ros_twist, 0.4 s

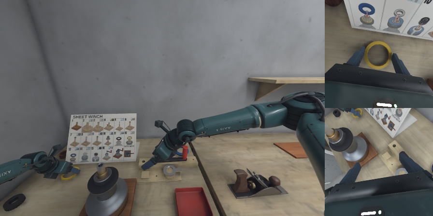R 488 -98 188, 42 50 -76, 76 -65 0, 110. L 686 318 23, 47 -18 -87, -33 -94 2, 76. Base. Head -18 19. Camera 119 -28 542, 90 -28 -33, -30 -95 0

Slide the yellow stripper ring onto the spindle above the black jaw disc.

right_twist: {linear: {x: 0.000, y: 0.000, z: 0.000}, angular: {x: 0.00, y: 0.00, z: 0.00}}
right_gripper: {position: 0.110}
left_twist: {linear: {x: -0.042, y: -0.043, z: 0.180}, angular: {x: 0.00, y: -0.01, z: -0.20}}
left_gripper: {position: 0.066}
cmd_vel: {linear: {x: 0.000, y: 0.000}, angular: {z: 0.000}}
head: {pan: 0.00, tilt: 0.00}
